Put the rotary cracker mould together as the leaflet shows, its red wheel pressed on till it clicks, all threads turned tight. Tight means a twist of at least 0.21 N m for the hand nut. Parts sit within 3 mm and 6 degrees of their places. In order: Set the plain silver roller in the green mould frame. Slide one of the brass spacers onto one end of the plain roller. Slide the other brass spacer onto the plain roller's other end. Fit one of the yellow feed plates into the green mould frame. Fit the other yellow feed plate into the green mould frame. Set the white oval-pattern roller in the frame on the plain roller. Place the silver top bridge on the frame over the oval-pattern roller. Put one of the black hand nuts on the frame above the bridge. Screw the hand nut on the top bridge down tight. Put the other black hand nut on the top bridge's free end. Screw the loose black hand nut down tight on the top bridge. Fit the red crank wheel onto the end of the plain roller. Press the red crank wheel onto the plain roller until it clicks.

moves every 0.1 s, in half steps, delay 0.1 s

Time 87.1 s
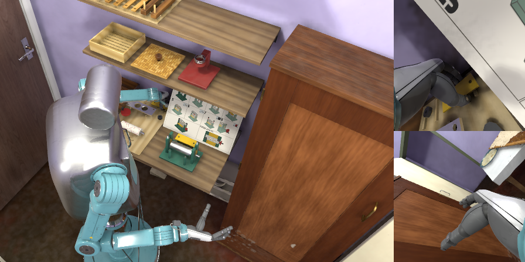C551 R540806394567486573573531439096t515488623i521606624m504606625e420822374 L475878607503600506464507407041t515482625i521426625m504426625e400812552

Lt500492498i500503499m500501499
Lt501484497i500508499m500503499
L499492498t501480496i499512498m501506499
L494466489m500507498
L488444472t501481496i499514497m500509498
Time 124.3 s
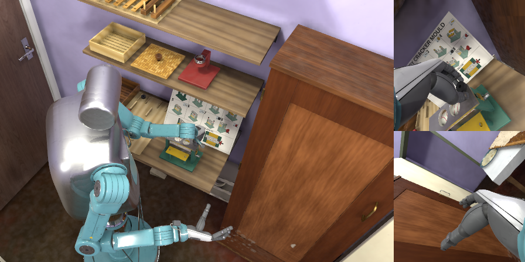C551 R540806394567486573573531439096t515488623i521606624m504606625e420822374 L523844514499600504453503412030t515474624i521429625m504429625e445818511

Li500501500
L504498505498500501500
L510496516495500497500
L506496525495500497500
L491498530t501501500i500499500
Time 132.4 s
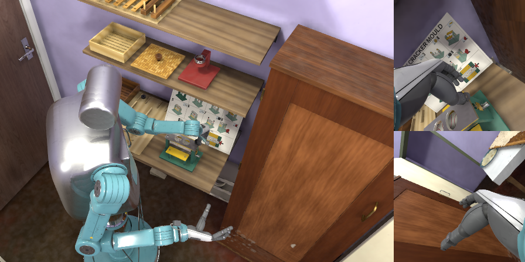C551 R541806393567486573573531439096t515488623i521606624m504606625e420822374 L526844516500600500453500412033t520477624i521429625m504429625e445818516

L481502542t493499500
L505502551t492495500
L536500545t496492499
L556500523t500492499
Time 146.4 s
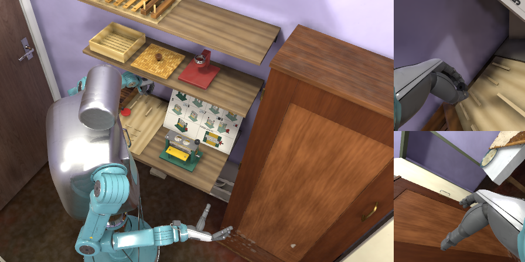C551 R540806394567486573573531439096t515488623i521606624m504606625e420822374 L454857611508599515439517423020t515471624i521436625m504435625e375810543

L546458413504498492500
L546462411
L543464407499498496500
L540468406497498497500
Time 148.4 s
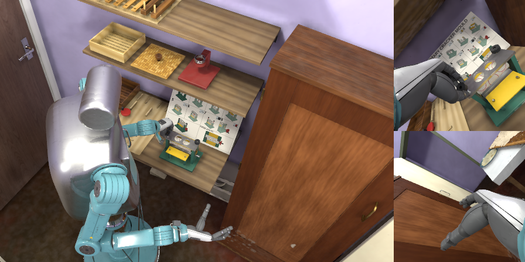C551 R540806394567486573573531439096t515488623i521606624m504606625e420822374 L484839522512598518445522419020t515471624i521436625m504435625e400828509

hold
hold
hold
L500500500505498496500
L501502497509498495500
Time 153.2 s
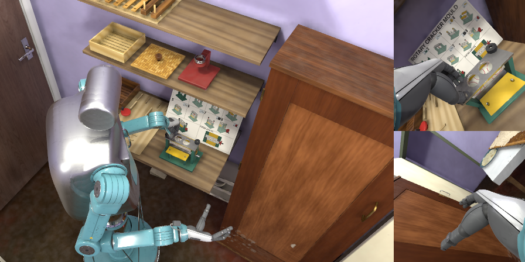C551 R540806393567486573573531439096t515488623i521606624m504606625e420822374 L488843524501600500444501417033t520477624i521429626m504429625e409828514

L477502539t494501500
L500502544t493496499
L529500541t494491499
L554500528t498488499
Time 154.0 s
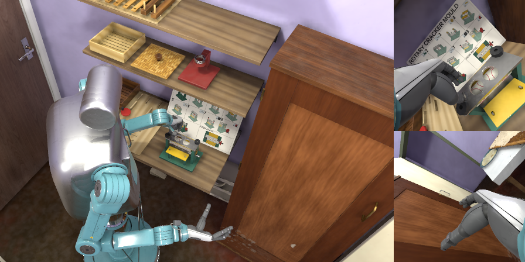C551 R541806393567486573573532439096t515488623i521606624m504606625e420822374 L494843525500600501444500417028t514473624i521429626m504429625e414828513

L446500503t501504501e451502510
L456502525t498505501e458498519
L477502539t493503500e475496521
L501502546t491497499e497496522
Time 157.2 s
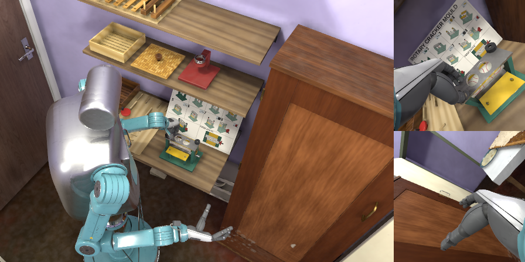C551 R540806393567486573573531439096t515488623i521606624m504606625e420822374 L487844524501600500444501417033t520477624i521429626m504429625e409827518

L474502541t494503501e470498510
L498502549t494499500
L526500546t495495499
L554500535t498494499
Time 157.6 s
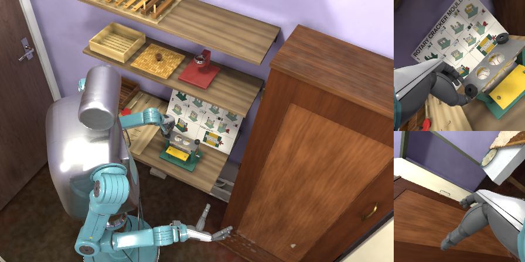C551 R540806394567486573573531439096t515488623i521606624m504606625e420822374 L486844532500600500444500417038t512482625i521429626m504429625e407827521

L559498499t501493499e557496506
L543498452t505494500e548500486
L504500437t504498500e513504477
L461500460t503500500e470504485
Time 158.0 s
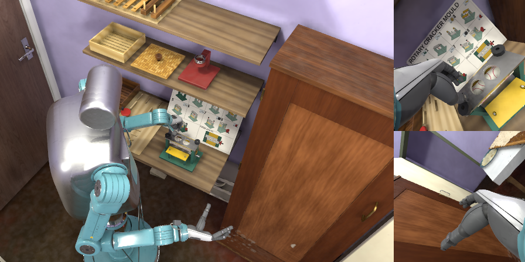C551 R541806393567486573573532439096t515488623i521606624m504606625e420822374 L494844525500600501444500417030t514474624i521429626m504429625e415827519

L444500496t501502500e446502495
L451502523t499504501e450500502
L472502541t494503500
L498502549t494498500
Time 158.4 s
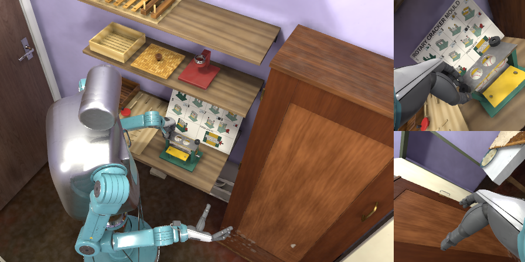C551 R540806393567486573573531439096t515488623i521606624m504606625e420822374 L484844527500600500444500417038t518482625i521429626m504429625e405827519

L526500546t495495499
L554498535t498493499
L559498499t501493499e558496508
L543500452t504495500e547500488
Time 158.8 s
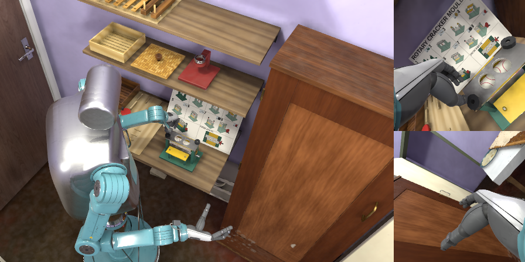C551 R540806394567486573573531439096t515488623i521606624m504606625e420822374 L492844533500600500444500417032t511476624i521429626m504429625e413826522

L519500439t503500500e528502476
L506500462t503502501
L501500491t502502500
hold
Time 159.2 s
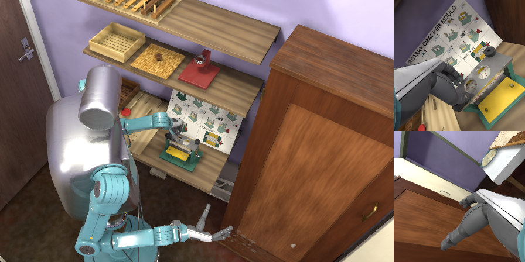C551 R540806393567486573573531439096t515488623i521606624m504606625e420822374 L495844524500600501444501417032t515476624i521429626m504429625e416827519

Lt500501500
L496500499
L470500498
L443500500
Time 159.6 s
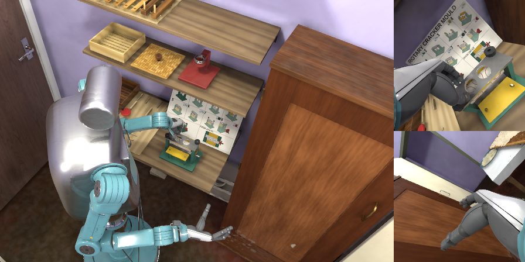C551 R540806393567486573573531439096t515488623i521606624m504606625e420822374 L493844524500600501444501417033t515477624i521429626m504429625e414827519

L443500513
L459502529
L481502544t490502500
L502502554t483500500
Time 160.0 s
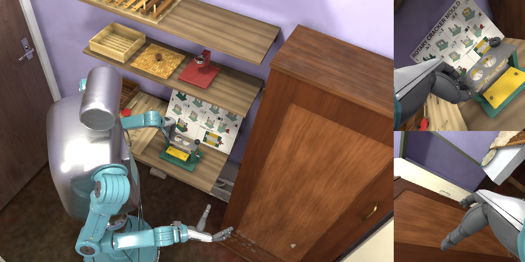C551 R541807393567486573573532439096t515488623i521606624m504606625e420822374 L486844527501600500444500417038t532483624i521429626m504429625e406827521

L527502550t481495500
L546502537t475486499
L543502496t476475498
L523500461t479467497e529502480
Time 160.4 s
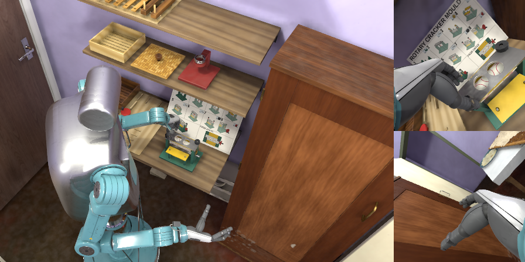C551 R540806393567486573573532439096t515488623i521606624m504606625e420822374 L493844529500600500445500417055t519499624i521429626m504429625e414827521

L476500460t485464496e481504487
L438500479t493470495e443502500
L442500498t495479495
L469500508t491488496
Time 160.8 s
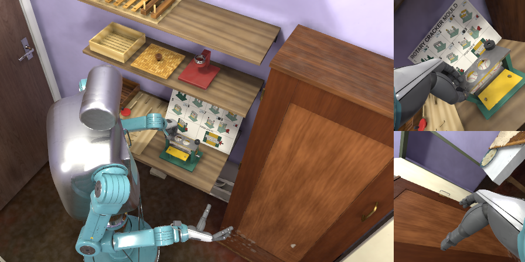C551 R541806393567486573573532439096t515488623i521606624m504606625e420822374 L486844522501600500444501417022t518467623i521429626m504429625e407827519

Lt487494497
Lt485498498
Lt484500498
L490500514t483502498
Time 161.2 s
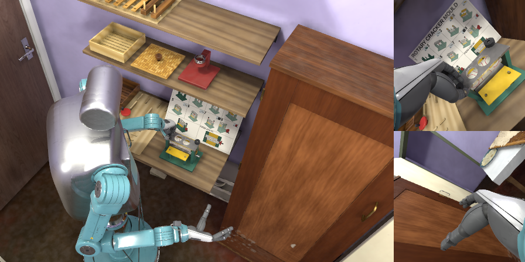C551 R541806393567486573573532439096t515488623i521606624m504606625e420822374 L485844522500600500444500417025t512469623i521429626m504429625e407827519

Lt483502498
Lt493501499
Lt507507502
Lt512507503
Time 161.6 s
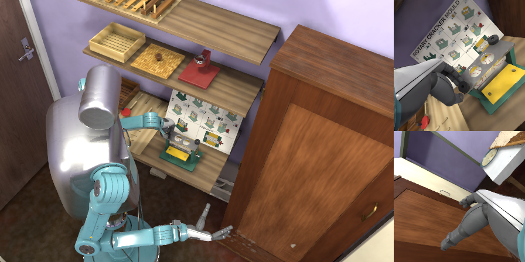C551 R540806394567486573573531439096t515488623i521606624m504606625e420822374 L485844523500600500444500417028t506473622i521429626m504429625e406827520

Lt511506503
L500500500t506503501
hold
hold
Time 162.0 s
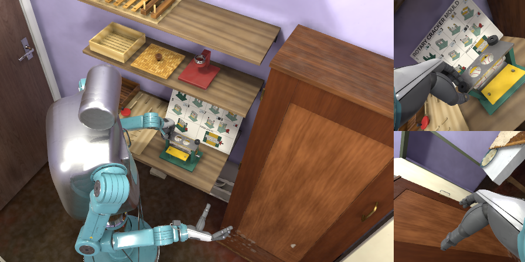C551 R540806394567486573573531439096t515488623i521606624m504606625e420822374 L485844523500600500444501417033t515477624i521429626m504429625e406827520

hold
hold
Lt500496500i500506500m500505500
hold
Lt500496500i500506500m500505500
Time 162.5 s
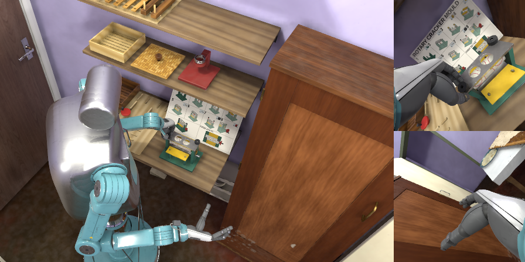C551 R540806394567486573573531439096t515488623i521606624m504606625e420822374 L485844523500600500444501417026t515474624i521433626m505433625e406827520

Lt500496500i500501499m500505500
Lt500501500m500505500
Lm500505500
Lt501495499i500504499m500501499
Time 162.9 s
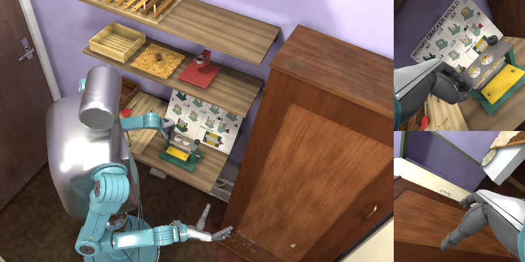C551 R540806394567486573573531439096t515488623i521606624m504606625e420822374 L485844523500600500444501417024t515474624i521433625m504438626e406827520

Lt502483496i499511498m500504498
Lt502477493i499515496m500506497
hold
L500500500500516500500t502479493i499516495m500507497
L502500499500548500500t502476492i499518494m500508497
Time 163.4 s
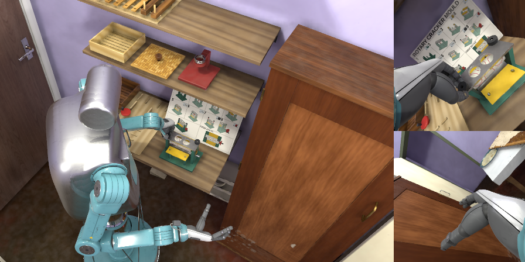C551 R540806393567486573573531439096t515488623i521606624m504606625e420822374 L485844523500600500443501418020t515471624i521434625m504439625e406827521

L503500501500572500500t502473490i499520493
L503500501500580500500t501470488i500521492m501508496
L502500499500582500500t498470488m501507497
L504500499500582500500t495471488e472446598
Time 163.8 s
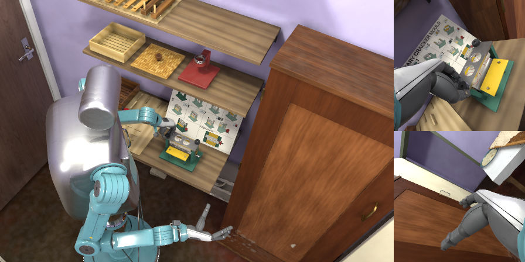C551 R540806394567486573573531439096t515488623i521606624m504606625e420822374 L485844524500600501411500455018t522471624i521435625m504441624e397821537

L503500497500582500500t493472489i498521492
L503500497498582501500
L503500497498570501500t491472489m501505498
L503498495498550501500
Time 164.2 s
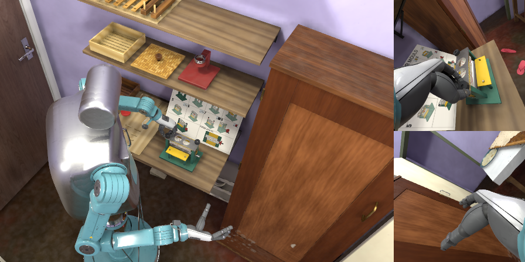C551 R540806394567486573573531439096t515488623i521606624m504606625e420822374 L485845524500600501401500510016t520470624i519435625m504443623e395808555

L502498493498536501500
L502498493498530501500t492472489i501522492m501502499
L500498494499530498500
L499498492499530498500t491472488i502523491
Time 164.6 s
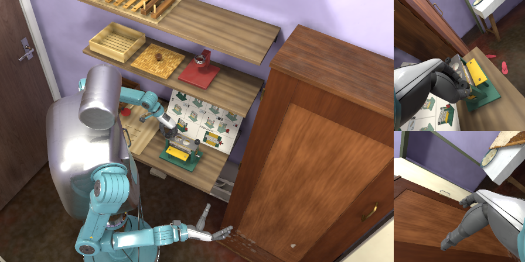C551 R540806394567486573573531439096t515488623i521606624m504606625e420822374 L485844524500600501406500534016t521470624i518434625m504444623e397803560

L501498491498524501500
L499500498500496500500t489472488m500501499
hold
hold
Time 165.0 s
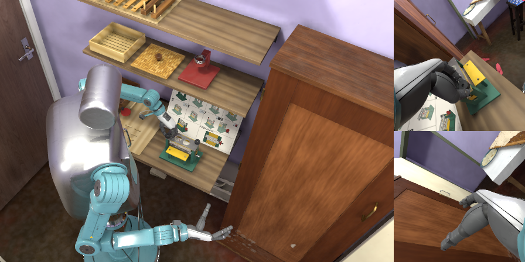C551 R540806394567486573573531439096t515488623i521606624m504606625e420822374 L485844524501600501408501539016t520470624i521434625m504443624e397802561

hold
hold
L499498498500496500500t494478492i499519494
L499498498500488500500t496491498i500507498m500501500
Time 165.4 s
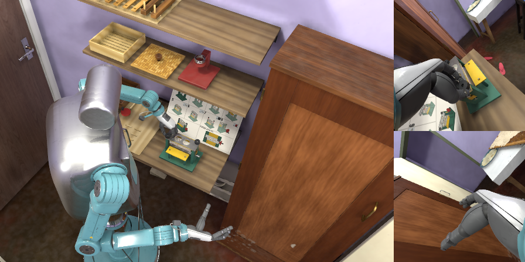C551 R540806394567486573573531439096t515488623i521606624m504606625e420822374 L485844524501600501407501538017t519470624i521434626m504443624e396803561

L499498498500486500500t500501500i500499500m500499500
L501498497500488500500t500501500m500499500
L502496499500492500500t500501500i500498500m500498500
L500494500500494500500t500501500i500498500m500498500
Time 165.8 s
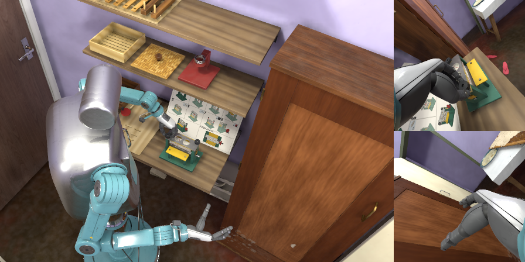C551 R540806394567486573573531439096t515488623i521606624m504606625e420822374 L485844524501600501404501528021t519472624i521432626m504441624e396805559

L500488500t500504500i500495500m500493500
L500484500t498506500i500497500m500490501
L500478500t497504500i500499500
L500474500i500501500m500495501
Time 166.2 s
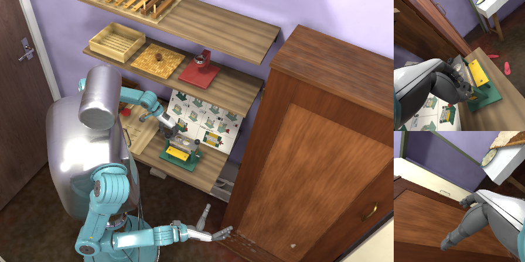C551 R540806394567486573573531439096t515488623i521606624m504606625e420822374 L485841524501600501404501527031t518477624i521428626m504433625e396804559

L500482500t498500500
hold
L500500500m500499500
hold
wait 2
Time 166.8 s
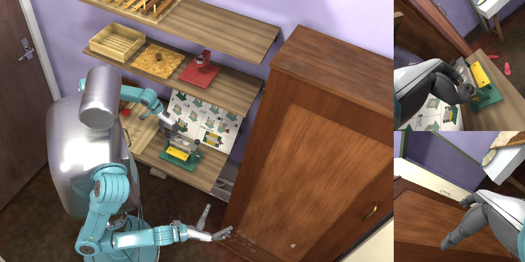C551 R540806394567486573573531439096t515488623i521606624m504606625e420822374 L485838524501600501404501527033t516478624i521429626m504429625e397803560

hold
L499500503
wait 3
R488500472500510500500 L507464496501498496500
R477500444500518500500 L514428491499494490500
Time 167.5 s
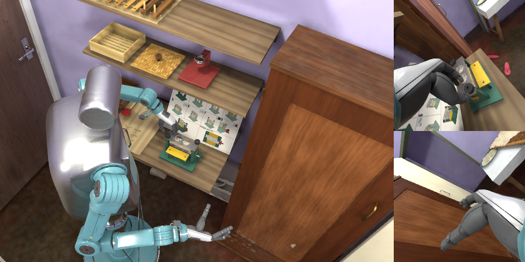C551 R540806393568486572572531438096t515488623i521606624m504606625e418822375 L485838524501600501404501526033t516478624i521429626m504429625e397803561

R469500426500524500500 L525410485497492486500
R469500422500526500500e462486513 L537408479497492486500
R475500432500524500500e468486505 L550412474499490485500
R480500448500518500500e477488499 L559418469499490484500
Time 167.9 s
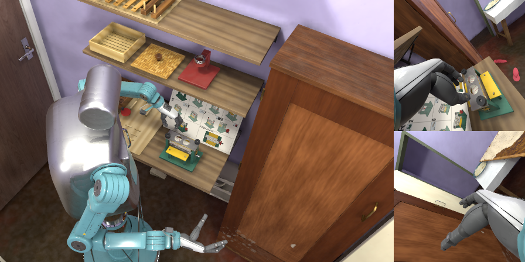C551 R534806377579487560560531427096t515488623i521606624m504606625e411819377 L492819521511599501403511521033t516478624i521429626m504429625e410804560

R488500470 L566426465497492484500
L569436462497492484500
L566452465497492486500
L556468471498494488500
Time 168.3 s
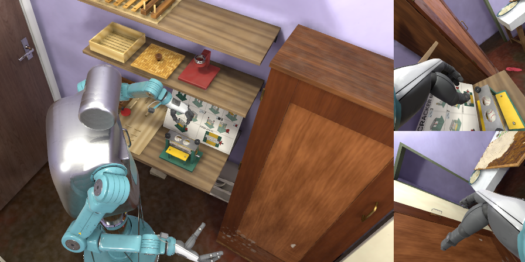C551 R532806372582487555556531423096t515488623i521606624m504606625e409818376 L506804513522597500404522514033t516478624i521429626m504429625e430806554

L532484483
hold
hold
hold
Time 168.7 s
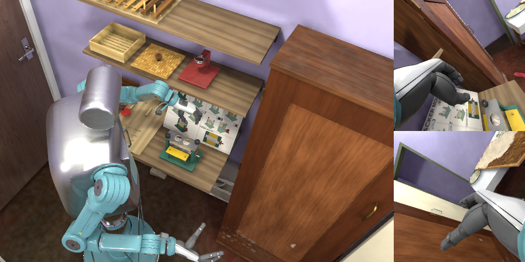C551 R532806372582487555556531423096t515488623i521606624m504606625e409818376 L512801510526597500404526512033t516477624i521429626m504429625e434806551

L500500500
R500504500 L500504500
R500514500e502516512 L500514500e501516497
R500528500e504532518 L500528500e504532499
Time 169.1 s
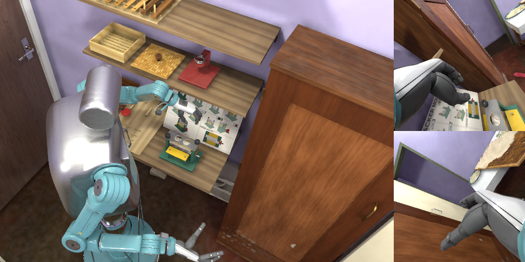C551 R532807372582487555556531424096t515488623i521606624m504606625e409819377 L512802510526597500404526512033t516477624i521429626m504429625e434807551

R502540499e503542516 L500542500e503542501
R502550499e501542508 L503550501e496546501
R500554500e499540504 L500554500e496548501
R500548500e499540504 L500548500e501546502
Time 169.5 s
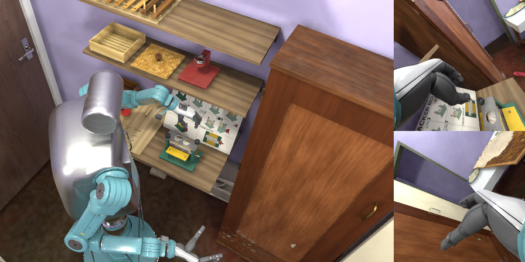C551 R533816372582487555556531424096t515488623i521606624m504606625e409827379 L512811510526597500404526512033t516477624i521429626m504429625e433817551

R500542500e502540506 L500544500e505544503
R500540500e502540506 L500542500e507544502
R500544500e499540504 L500544500e505544503
R500542500e501540504 L500542500e507544502
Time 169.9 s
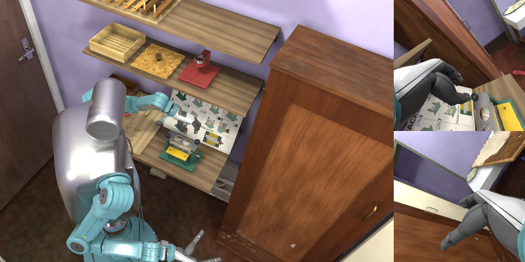C551 R533826372582487555556531423096t515488623i521606624m504606625e409836380 L512821510526597500404526512033t516477624i521429626m504429625e434827552

R500544500e501540504 L500542500e505544503
R500544500e501538504 L500542500e505544503
R500540500e501538504 L500540500e507544502
R500534500e502538506 L500534500e511542502
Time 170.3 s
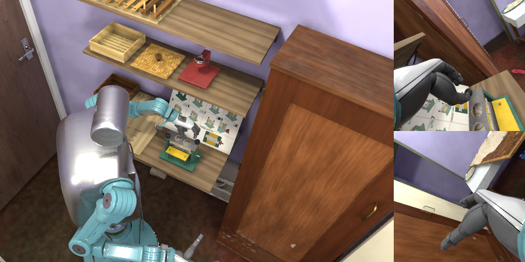C551 R533835372582487555556531423096t515488623i521606624m504606625e409844381 L512830510526597500404526512033t516477624i521429626m504429625e435836553

R500524500e503536509 L500522500e516534503
Re503520508 L498510501e511518502
Le504504501
hold
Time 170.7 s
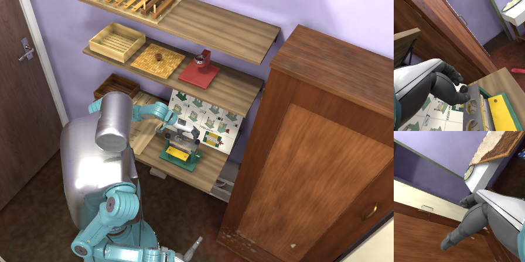C551 R533839372582487555556531423096t515488623i521606624m504606625e410849382 L512834510526597500404526512033t516477624i521429626m504429625e437841553

L500502500
hold
hold
B500500502
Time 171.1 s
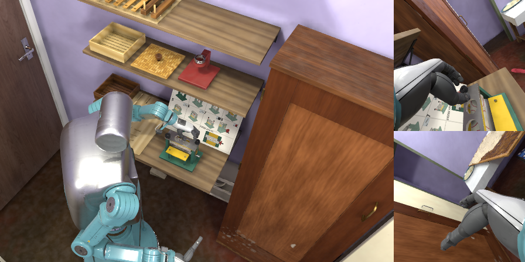C551 R533839372582487555556531424096t515488623i521606624m504606625e410849382 L512834510526597500404526512033t516477624i521429626m504429625e437841553

B500501508
R500500500 B500502518
B499502528
B499503536
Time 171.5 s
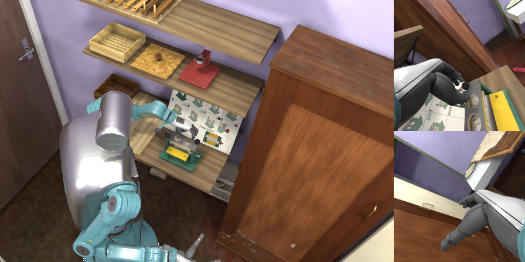C551 R536839378579487559560531426096t515488623i521606624m504606625e413849382 L508834516526597501404526507033t516477624i521429626m504429625e431841554

B499504544
B498504552
B498505559
B498506564
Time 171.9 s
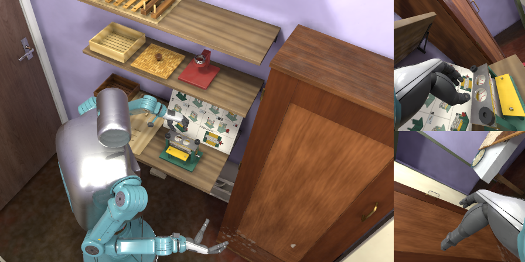C551 R545839402567486573572531439096t515488623i521606624m504606625e422849384 L493834532525597506404526490033t516477624i521429626m504429625e413841556

B498506569
B498506574
B498506577
B498506579
